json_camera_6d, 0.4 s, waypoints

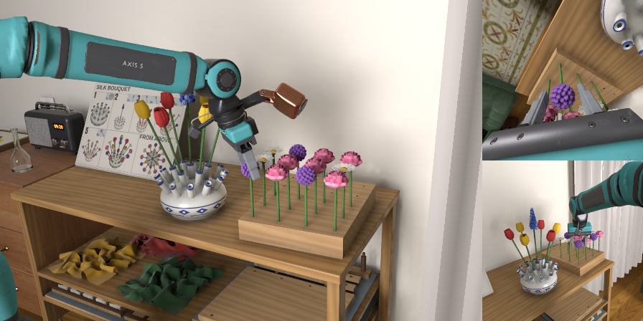R 21 20 1127, 33 86 40, -31 -30 90, 56. Base. Camera 570, -6 -94 -34
{"arm": {"position": [0.021, 0.020, 1.127], "rotation": [-0.891, 0.422, -0.168, -0.312, -0.301, 0.901], "gripper": 0.056}, "base": [0.000, 0.000, 0.000]}

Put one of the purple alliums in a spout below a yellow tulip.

{"arm": {"position": [0.020, 0.020, 1.126], "rotation": [-0.890, 0.425, -0.166, -0.312, -0.301, 0.901], "gripper": 0.000}, "base": [0.000, 0.000, -0.001]}
